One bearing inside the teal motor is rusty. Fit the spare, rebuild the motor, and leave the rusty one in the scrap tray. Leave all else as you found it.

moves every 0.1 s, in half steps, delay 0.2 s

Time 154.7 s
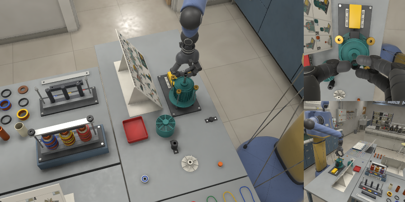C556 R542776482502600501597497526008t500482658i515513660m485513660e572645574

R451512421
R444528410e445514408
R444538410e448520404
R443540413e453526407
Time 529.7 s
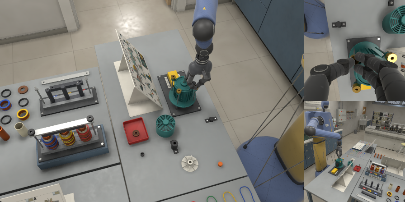C556 R557787475500600500400500491000t500490676i515510678m485509678e572666575

R502498499500498500500t500509496i500492497m500493497
R502498499500494500500t500504497i500497498m500498498
R502496499500480500500t500496499i500504499m500504499
R502496499500462500500t500492500i500507500m500507500
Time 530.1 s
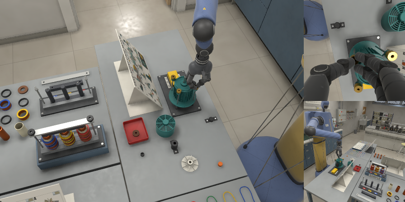C556 R557787475500600500400500490000t500490676i515510678m485509678e572666575

R502496499500436500500t500491501i500507501m500508501
R504496498500414500500t500494501i500505501m500505501
R503496497500404500500t500498500e501490502
R503496497500402500500
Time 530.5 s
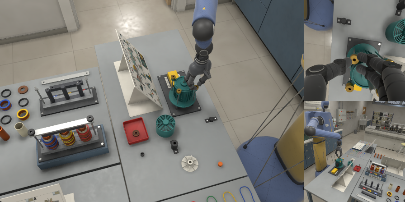C556 R557787475500600500414500449012t500482676i515516678m485516678e572666575

R501496497500402500500
R502498499500400500500e500490504
R502496499498398501500
R504496498500400500500
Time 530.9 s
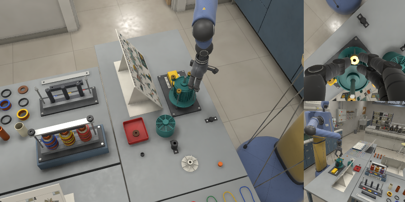C556 R557787475500600500469500405013t500481676i515517678m485517678e571664574

R504498498500402500500e500494500
R503498497500402500500
R501496497500402500500e501492502
R504498498500400500500
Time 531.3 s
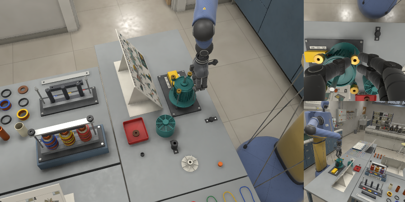C556 R557787475500600500539500408013t500481676i515517678m485517678e571662574

R504498498500400500500e502492504
R504496498500400500500
R502496499500402500500e502488504
R502498499500402500500
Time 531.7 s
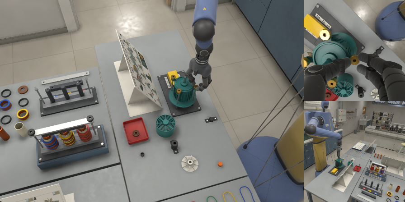C556 R557787475500600500591500458013t500481676i515517678m485517678e571660573

R501496497498400501500e502492499
R504498498500400500500
R504498500500400500500e502488504
R504496498500400500500
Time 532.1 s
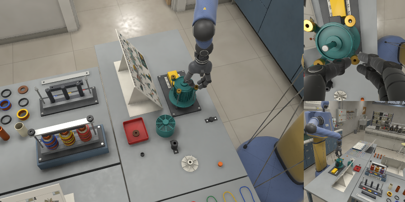C556 R557787475500600500596500528013t500481676i515517678m485517678e570658572

R501496497500400500500
R504500498500400500500e503496501
R501496497498400501500
R504496498500400500500e501488502
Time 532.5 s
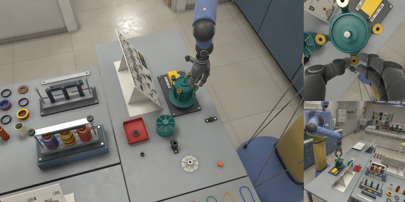C556 R557787475500600500554500584013t500481676i515517678m485517678e570655571

R502494499500400500500
R504498498500400500500
R504502498500400500500e502496499
R501498497500400500500
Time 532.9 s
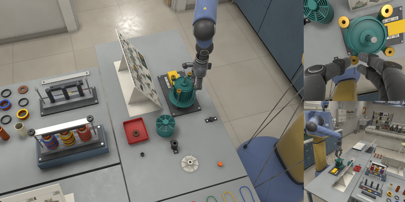C556 R557787475500600500484500599013t500481676i515517678m485517678e569653571

R504498498500400500500e501488502
R502496499500402500500
R504500498500404500500
R504502498499432498500
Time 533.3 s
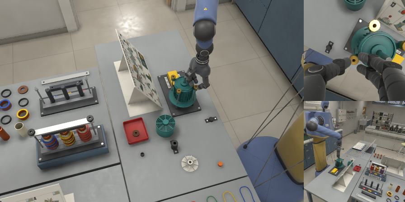C556 R557787475500600500423499564013t500481676i515517678m485517678e569650569

R501496497500472500500
hold
R504498498500500500500
R504498498
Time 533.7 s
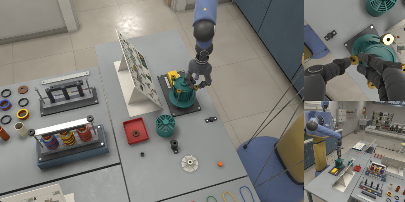C556 R557787475500600500407500537013t500481676i515517678m485517678e568650569

hold
Rt500501501i500497500m500498500
Rt500504501i500495500m500495500
Rt500504500i500495500
R502496499500502500500t500501500i500494500m500495500
R502496499500506500500i500494500m500495500
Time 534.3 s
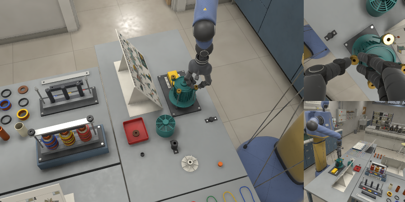C556 R557788475500600500407500537009t500483677i515514678m485514678e569650569

R502498499500518500500t500499500i500494500m500495500
R504498498501532502500t500503499i500499499m500499499
R504498498501558502500t500507498i500497498m500498499
R504498498500582500500t500510497i500495497m500496498e505514507
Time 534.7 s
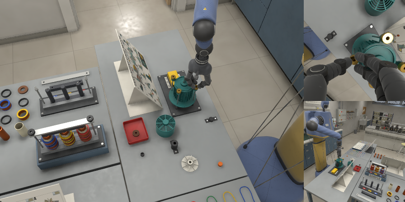C556 R557787475500600500411500546003t500483677i515509679m485509678e569651570

R504498498500596500500t500510496i500494497m500495497
R504498498500600500500i500494497m500493497e505514507
R504498498500600500500
R503498497502598499500
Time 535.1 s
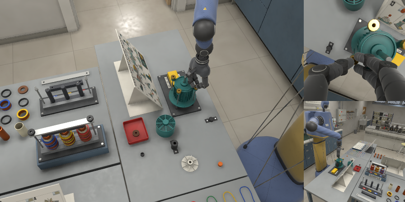C556 R557787475500600500452500588000t500488676i515508678m485509678e570653571

R503498497502600499500e502514504
R501498497501598502500
R501498497501600502500e504512505
R501498497500600500500
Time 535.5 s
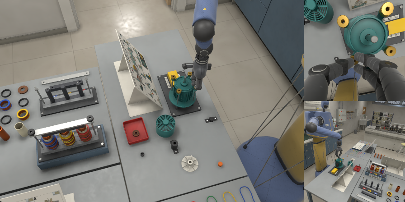C556 R557787475500600500522500598000t500488675i515509677m485509678e570656572

R501498497500600500500e503510507
R501498497501602502500
R501498497501600502500
R502498499500600500500t500507497i500493497
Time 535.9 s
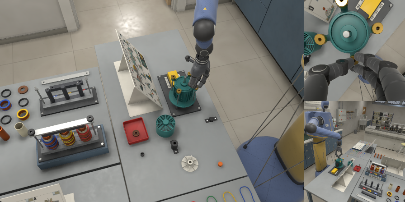C556 R557787475500600500581500559000t500489675i515509678m485510678e570658572

R502498499500600500500
R502498499501600502500
R501498497501600502500e501504502
R499498498500598500500
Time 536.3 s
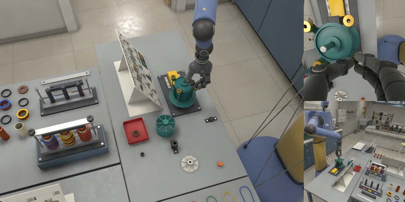C556 R557787475500600500599500490000t500489675i515509678m485510678e571662574

R499498498500600500500e502506506
R500498500500600500500
R500498500503600501500e502508504
R500498500503600501500
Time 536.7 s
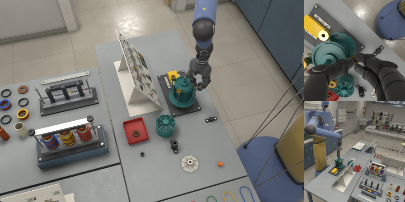C556 R557787475500600500568500426000t500489675i515509678m485510678e571662574

R500498500501600502500
R500498500501598502500e506510509
R500498500500598500500
R500498500502600499500e502504504
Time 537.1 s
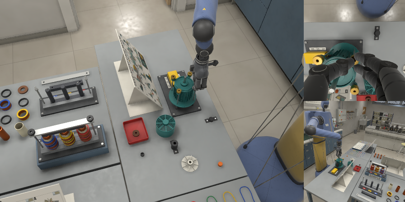C556 R557787475500600500502500400000t500489675i515509678m485510678e572664575

R500498500503600501500
R500498500503600501500
R501498502501600502500e507510508
R503498501501600502500
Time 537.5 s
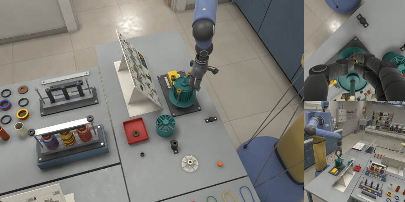C556 R557787475500600500436500423000t500489675i515509678m485510678e572666575

R503498501501600502500
R503498501500576500500e506506509
R503498501500536500500
hold
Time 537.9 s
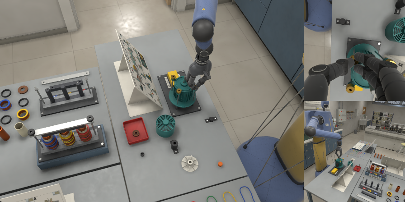C556 R557787475500600500401500484000t500489675i515509678m485510678e572667575

hold
R503498501500496500500m500494497
R503496501500492500500t500504498i500498498m500497498
R503496501501480502500t500497500i500504500m500503500
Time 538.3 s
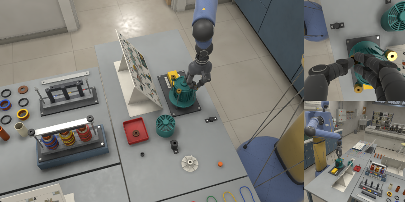C556 R557787475500600500400500492000t500488676i515508677m485509678e572667575

R504494500503462501500t500494501i500508500m500507500
R504494498502434499500t500493501i500508501m500508501
R503496497500412500500t500495501i500506501e501492502
R501496497500402500500
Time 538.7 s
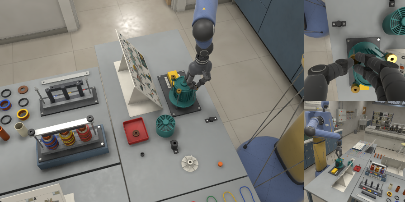C556 R557787475500600500404500473005t500485676i515513677m485513678e572667575

R502496499500402500500i500501500
R504498498500400500500
R504498498500400500500e501488502
R504498498500400500500
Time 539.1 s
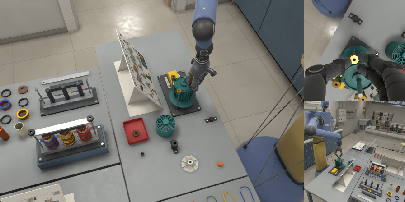C556 R557787475500600500444500417013t500482676i515517678m485517678e572666575

R501496497500402500500
R504498498500400500500e502492504
R502496499500400500500
R502496499500402500500
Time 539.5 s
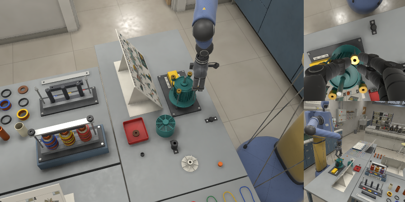C556 R557787475500600500513500401013t500482676i515517678m485517678e571663574

R503496497500402500500
R503498497500400500500
R503498497500400500500e497488499
R502498499500400500500
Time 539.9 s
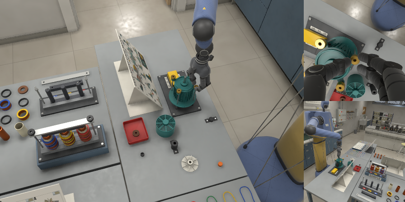C556 R557787475500600500575500434013t500482676i515517678m485517678e571662574

R502496499500400500500e500486500
R504498500500400500500
R502494499498400501500e503490503
R502496499498402501500
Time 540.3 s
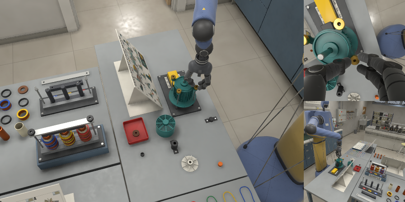C556 R557787475500600500600500501013t500482676i515517678m485517678e570659573

R503498497500400500500
R504498498500400500500e499488498
R502496499500402500500
R504496498500400500500
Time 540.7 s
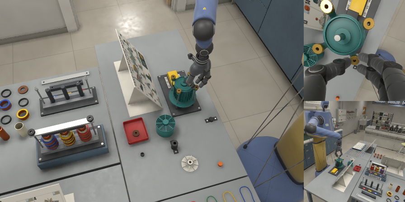C556 R557787475500600500574500567013t500482676i515517678m485517678e570657572

R504498498500400500500
R504498498500400500500e500488500
R502498499500402500500
R501496497500402500500
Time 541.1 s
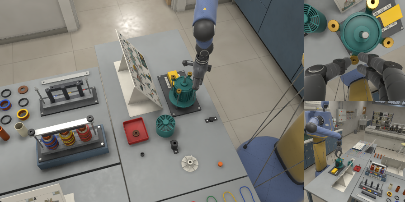C556 R557787475500600500511500599013t500482676i515517678m485517678e569655571

R503498497500400500500e501492502
R503498497500398500500
R504500498500400500500e501488502
R503500501499404498500
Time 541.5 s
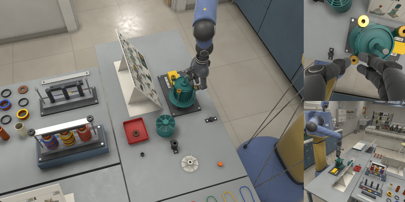C556 R557787475500600500442500582013t500482676i515517678m485517678e569652570

R502498499500434500500
R501496497500472500500
hold
hold
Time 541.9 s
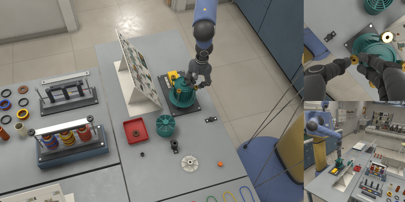C556 R557788475500600500407500538013t500482676i515517678m485517678e569651569

R504498498t500502500i500498500m500497500
Rt500505500i500495500m500495500
R504498498500502500500m500495500
R501498497500506500500t500505500i500495500m500495500
R501498497500520500500t500505500i500495500m500495500
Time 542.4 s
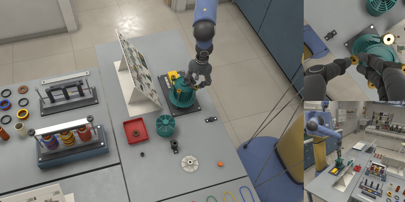C556 R557788475500600500407500538007t500484677i515515678m485514678e569651569

R502498499500538500500t500505500i500495500m500495500
R502498499501564502500t500505500i500495500m500496500e505510507
R502500499501586502500t500503499i500498499m500497499
R502500499501598502500t500506497i500496498m500494497e505510511
